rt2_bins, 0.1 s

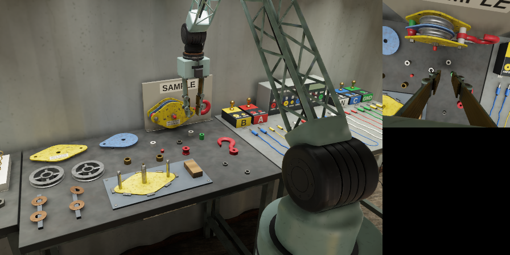R -33 -801 143, 0 2 -100, -100 0 0, 38. Camera 520 376 694, -38 -82 -44, -91 42 1

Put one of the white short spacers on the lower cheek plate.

0 127 122 116 128 128 128 199
